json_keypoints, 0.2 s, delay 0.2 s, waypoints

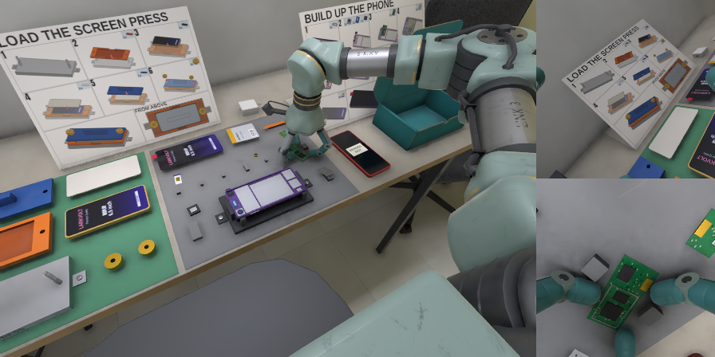R 508 -342 802, 0 0 -100, 26 -97 0, 46, tips 0 -31 132, 26 15 132, -27 15 132. L 503 276 1047, 75 -66 -6, -66 -75 -1, 142, tips 0 82 147, 71 -41 147, -71 -41 147. Base. Head -27 49. Camera 94 -35 1284, 58 -30 -76, -45 -89 0
{"right": {"points": [507.4, -341.2, 921.6, 499.1, -309.9, 801.4, 516.0, -373.7, 801.7], "thumb": [0.0, -31.2, 132.3], "index": [26.5, 15.5, 132.4], "middle": [-27.1, 15.3, 132.4]}, "left": {"points": [413.0, 355.8, 1054.0, 449.0, 215.7, 1046.0, 556.4, 337.1, 1047.4], "thumb": [0.0, 82.0, 146.6], "index": [71.1, -41.0, 146.5], "middle": [-71.1, -41.0, 146.5]}, "base": [0.0, 0.0, 0.000], "head": [-0.471, 0.855]}

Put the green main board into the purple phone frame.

{"right": {"points": [507.3, -341.4, 921.0, 499.9, -314.3, 800.9, 514.6, -369.6, 801.1], "thumb": [0.0, -27.2, 132.3], "index": [22.5, 12.5, 132.4], "middle": [-23.1, 13.3, 132.4]}, "left": {"points": [413.5, 356.4, 1053.5, 449.6, 216.4, 1045.5, 557.0, 337.8, 1047.0]}, "base": [0.2, 0.1, 0.000], "head": [-0.463, 0.849]}
